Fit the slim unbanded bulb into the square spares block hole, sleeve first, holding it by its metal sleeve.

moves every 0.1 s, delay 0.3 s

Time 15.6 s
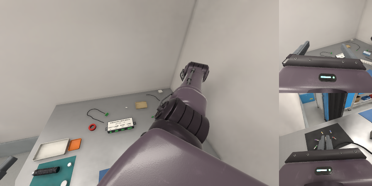C543 R574666299491546412400500510004e563556347 L402570269511507599598518488110e423576129

hold
hold
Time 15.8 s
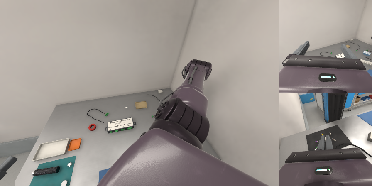C543 R573664299491546412400500510004e564553346 L402570269511507599598518488110e423576129

R500498501504500500500
R499495505508499500500
R498493513512498500500
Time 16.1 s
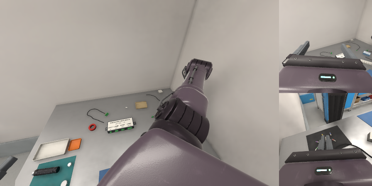C543 R574663299491546412400500510004e564553346 L401570269511507599598518488110e423576129

R497492522515498500500
R496491532517498500500
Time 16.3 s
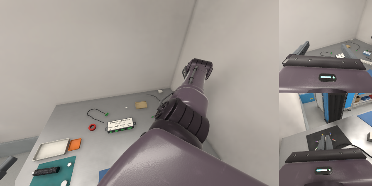C543 R574663299491548413400500510004e565551346 L401570269511507599598518488110e423576129

R495491540518498501500
R494492547517498501500
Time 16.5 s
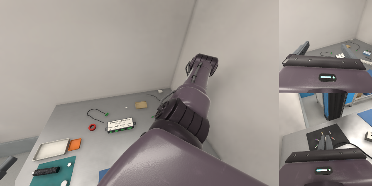C543 R573662301492553415400499509004e567545344 L401570269511507599598518488110e423576129

R494493552517499500500
R494494553516499500500
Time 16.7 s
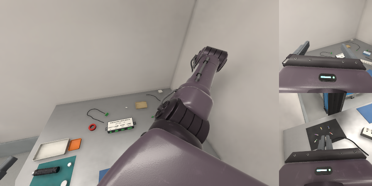C543 R572659309494565425400498506004e569538341 L402570269511507599598518488110e423576130

R494494553515498500500
R494495554514498500500
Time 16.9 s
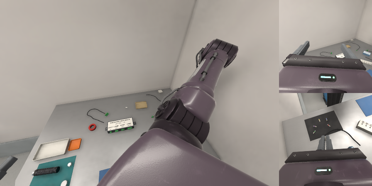C543 R571658317494573432400497505004e570532339 L401570269511507599598518488110e423576130

R494496554514498500500
R494496554514499500500
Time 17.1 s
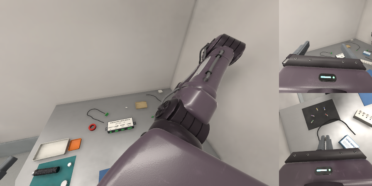C543 R569657329495581441400496504004e571528336 L401570269511507599598518488110e423576129

R494496554514499501500
R494497553513498501500
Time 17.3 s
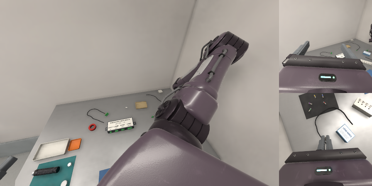C543 R567655344496588453400496501004e571527336 L401570269511507599598518488110e423576129

R495498554513498500500
R495499553513499500500
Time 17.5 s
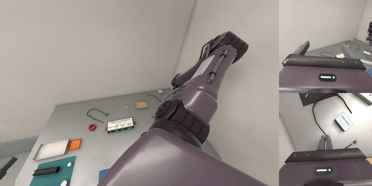C543 R566655353496591460400495499004e571527336 L401570269511507599598518488110e423576129

R494498554514499500500
R494499554514498500500
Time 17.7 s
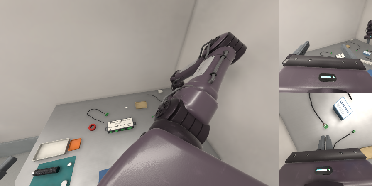C543 R564654368495596471400495498004e571529337 L402570269511507599598518488110e423576129

R494499554514498500500
R494500554515498500500
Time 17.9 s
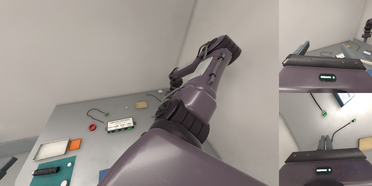C543 R563654380496598480400495496004e570531338 L402570269511507599598518488110e423576129

R494501555516498500500
R494503554517498500500
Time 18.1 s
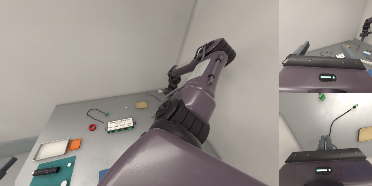C543 R561654392496599491400495494004e569534340 L402570269511507599598518488110e423576129

R494504553518498500500
R495505549519498500500
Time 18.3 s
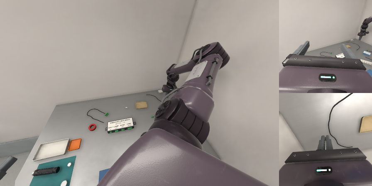C543 R560654405496600501400496492004e568538342 L402570269511507599598518488110e423576129

R496505543519498500500
R496506532517498500500
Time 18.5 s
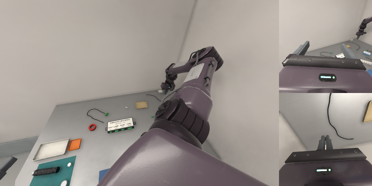C543 R558655417495599513401497490004e566542344 L402570268511507599598518488110e423576129

R497506521514499500500
R499507513509499500500
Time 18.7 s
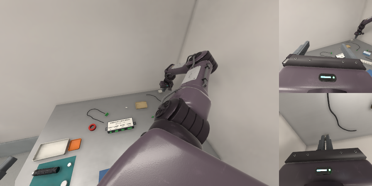C543 R557656425495597523401497489004e565546345 L402570268511507599598518488110e424576129

R500507508
R499506504
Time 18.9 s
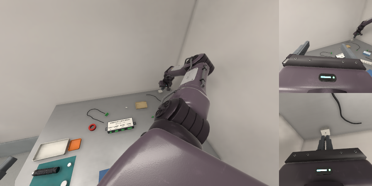C543 R556658436494592538401499487004e564549346 L402570268511507599598518488110e424576129

R499503501
R500500499501500501500
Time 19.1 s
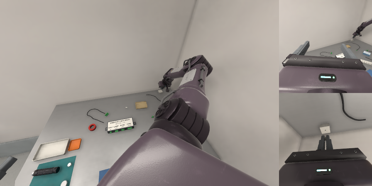C543 R556659439494590544401500486004e563551347 L402570268511507599598518488110e424576129

hold
hold
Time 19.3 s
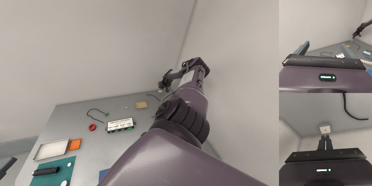C543 R555661441494589545401500486004e562553347 L402570268511507599598518488110e424576129

hold
hold
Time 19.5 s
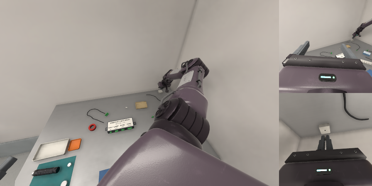C543 R555661441493589545401500486004e562554347 L402570268511507599598518488110e424576129

hold
R500507498500500499500
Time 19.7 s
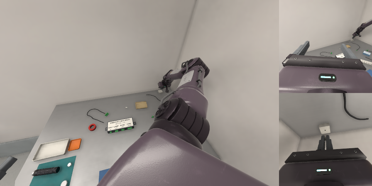C543 R555661441493589546401499486004e562553347 L402570268511507599598518488110e424576129

R501514498
R501512498
R501506498
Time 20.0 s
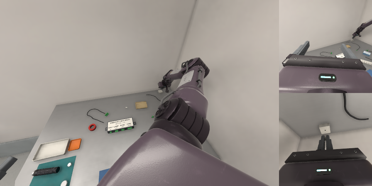C543 R555661441493589546401500486004e562553347 L402570268511507599598518488110e424576129

R500502498
hold
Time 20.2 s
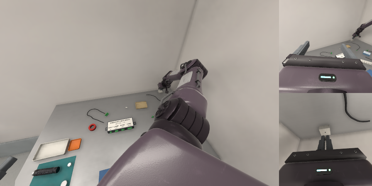C543 R555665441494589545401500486004e561556348 L402570268511507599598518488110e424576129

hold
hold
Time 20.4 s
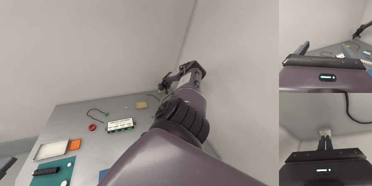C543 R556666440494589545401500486004e560557348 L402570268511507599598518488110e424576129

R500499499
hold
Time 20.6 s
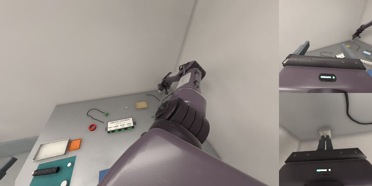C543 R555667440494589546401500486004e560557348 L402570268511507599598518488110e424576129

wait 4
R501498498
hold
hold
hold
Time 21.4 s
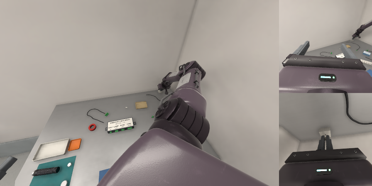C543 R555667440494589546401500486004e560557348 L402570268511507599598518488110e424576129

R500501499
R500503500
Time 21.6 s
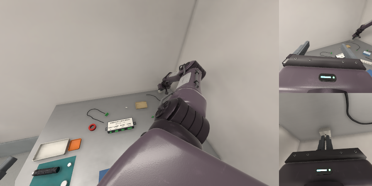C543 R556666440494589546401500486004e560557348 L402570268511507599598518488110e424576129

R501504500
R501503499
R500502498
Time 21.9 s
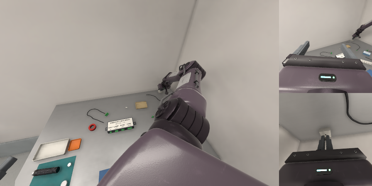C543 R556667440494589546401500486004e560558348 L402570268511507599598518488110e424576129

R500501498
R500501498
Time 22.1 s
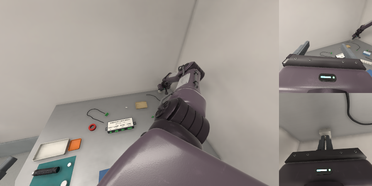C543 R556668441494589546401500486004e559559348 L402570268511507599598518488110e424576129

hold
R501500499
